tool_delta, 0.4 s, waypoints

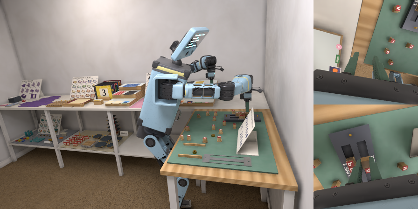R 577 544 1441, -3 99 -13, -30 -13 -95, 19. L 405 421 1734, 0 100 -1, -30 -1 -96, 36. Base. Camera 633, -3 29 96, 99 11 0

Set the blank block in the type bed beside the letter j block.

R500500504500500500481 L501500500500499500500 B500500500
